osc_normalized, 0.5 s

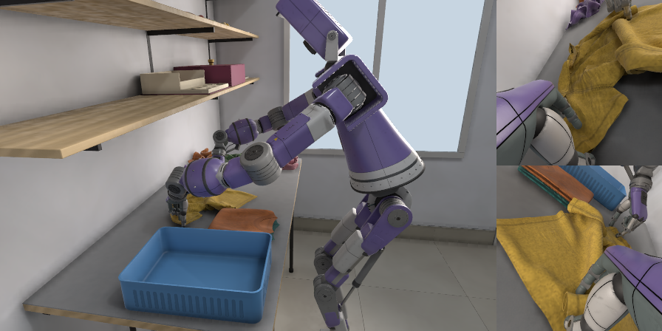R 552 -120 22, 0 0 -100, 0 100 0, 18, tips 15 24 124, 16 70 125, 7 44 75, -10 41 66. L 602 200 16, 0 -1 -100, -60 80 -1, 23, tips 15 -20 124, 15 -73 125, 6 -43 74, -10 -40 66. Base. Camera 130 1168 569, 21 -93 -32, -98 -21 -3

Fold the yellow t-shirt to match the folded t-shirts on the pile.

[0.000, 0.000, 0.000, 0.000, 0.000, 0.000, 1.00, 0.006, 0.120, -0.026, 0.013, -0.112, -0.026, 0.001, -0.001, -0.024, 0.000, 0.003, -0.022, 0.000, 0.000, 0.000, 0.000, 0.000, 0.000, 1.00, 0.007, -0.121, -0.026, 0.014, 0.131, -0.030, 0.007, 0.001, -0.021, 0.000, 0.002, -0.016, 0.000, 0.000, 0.000]
